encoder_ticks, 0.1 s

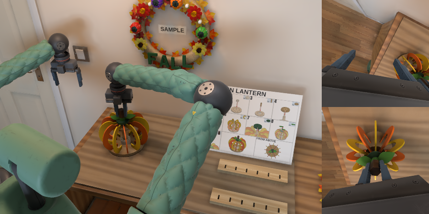R joints 117 3 -103 92 118 -79 54, 652 260 193, -1 0 -100, 49 -87 -1, 25. L joints 118 78 -96 106 101 -109 54, 639 574 265, 0 0 -100, 42 -91 0, 110. Torso joints 516. Camera -173 -580 1022, 66 49 -57, 57 -82 -5
3383,2079,877,3094,3389,1153,2661,25,3394,2938,953,3251,3200,813,2663,110,516

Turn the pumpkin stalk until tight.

3396,2075,858,3095,3404,1170,2761,0,3394,2938,953,3250,3200,812,2663,110,515
